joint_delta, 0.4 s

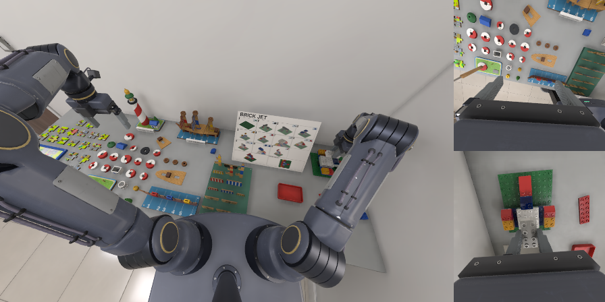R joints 23 52 -26 58 5 60 58, 521 -538 135, 0 0 -100, -99 12 0, 31. L joints 10 12 -16 77 -15 83 -24, 416 454 398, 0 0 -100, 0 -100 0, 110. Torso joints 563. Base. Camera 45 4 805, 56 3 -83, 6 -100 0

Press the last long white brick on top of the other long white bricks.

R528550510480513462493469 B500500500
